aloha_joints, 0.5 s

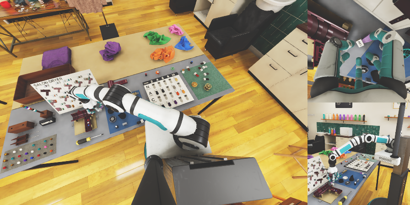R joints -63 73 48 0 59 163, 384 641 868, 0 0 -100, -17 -99 0, 43, tips 0 -31 146, 52 -17 146, 16 23 147, -16 23 147, -33 -11 147. Torso joints 763. Base. Camera 2 185 1687, 43 -4 -90, -10 -100 0
[-1.101, 1.270, 0.845, 0.003, 1.022, 2.838, 0.27, 0.000, -0.031, 0.146, 0.052, -0.017, 0.146, 0.016, 0.023, 0.147, -0.016, 0.023, 0.147, -0.033, -0.011, 0.147, 0.763, 0.000, 0.000, 0.000]

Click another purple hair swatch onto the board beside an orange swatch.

[-1.086, 1.314, 0.844, 0.004, 0.982, 2.947, 0.27, 0.000, -0.031, 0.146, 0.052, -0.017, 0.146, 0.016, 0.024, 0.146, -0.016, 0.023, 0.147, -0.033, -0.011, 0.147, 0.763, 0.000, 0.000, 0.000]
